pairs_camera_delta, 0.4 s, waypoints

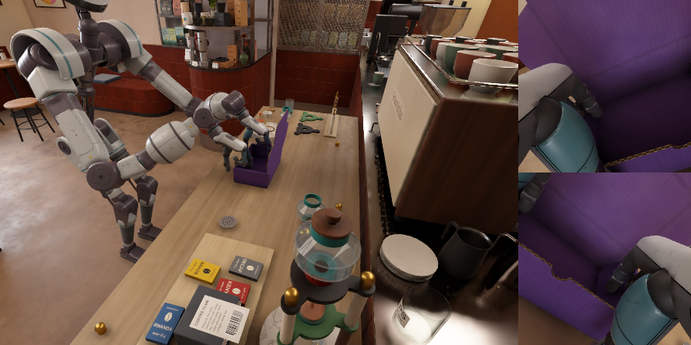R -88 -18 1153, 9 91 41, 94 7 -34, 54, tips 22 7 154, 22 109 155, 9 55 93. L -6 -104 1276, 0 89 46, -99 -8 15, 62, tips 22 -2 153, 21 -114 155, 9 -54 93. Base. Camera 693, 1 -82 -57

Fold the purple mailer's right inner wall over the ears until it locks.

R: position x=-35 y=-5 z=+11 rotation rx=+0.3 ry=+0.1 rz=+0.4 grip=-1 thumb thumb_x=+0 thumb_y=+0 thumb_z=+0 index index_x=+0 index_y=-1 index_z=+0 middle middle_x=+0 middle_y=-1 middle_z=+0 | L: position x=-3 y=+24 z=+17 rotation rx=-0.4 ry=-2.6 rz=+3.4 grip=-1 thumb thumb_x=+0 thumb_y=+0 thumb_z=+0 index index_x=+0 index_y=+0 index_z=+0 middle middle_x=+0 middle_y=+1 middle_z=-2 | base forward=+0 left=+0 turn_left=+0.0
